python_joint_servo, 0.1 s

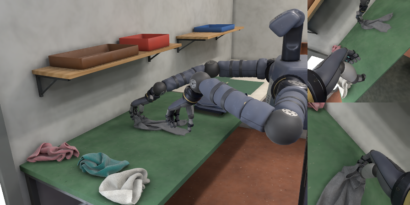R joints 89 13 -108 48 60 -40 58, 797 -110 47, 20 0 -98, 98 0 20, 0, tips 15 52 119, 21 62 126, 2 57 124, -12 53 122, -28 55 109. L joints 102 80 -86 121 96 -65 7, 460 289 192, 0 0 -100, -82 58 0, 52, tips 15 -13 124, 21 -80 125, 4 -80 125, -13 -81 122, -27 -83 109. Torso joints 606. Base. Camera 271 1321 647, 27 -91 -32, -96 -26 -5
right.servo_j([1.552, 0.221, -1.882, 0.846, 1.056, -0.706, 1.005])
right.gripper.move(0.000)
right.move_thumb(0.015, 0.052, 0.119)
right.move_index(0.021, 0.062, 0.126)
right.move_middle(0.002, 0.057, 0.124)
right.move_ring(-0.012, 0.053, 0.122)
right.move_little(-0.028, 0.055, 0.109)
left.servo_j([1.781, 1.404, -1.509, 2.107, 1.670, -1.138, 0.115])
left.gripper.move(0.052)
left.move_thumb(0.015, -0.013, 0.124)
left.move_index(0.021, -0.080, 0.125)
left.move_middle(0.004, -0.080, 0.125)
left.move_ring(-0.013, -0.081, 0.122)
left.move_little(-0.027, -0.083, 0.109)
torso.move(0.606)
base.move(0.000, 0.000, 0.000)

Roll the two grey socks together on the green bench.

right.servo_j([1.550, 0.218, -1.881, 0.836, 1.052, -0.702, 1.005])
right.move_thumb(0.021, 0.079, 0.101)
right.move_index(0.020, 0.035, 0.114)
right.move_middle(0.004, 0.046, 0.119)
right.move_ring(-0.012, 0.054, 0.122)
right.move_little(-0.027, 0.055, 0.109)
left.move_thumb(0.015, -0.014, 0.124)
left.move_middle(0.004, -0.079, 0.125)
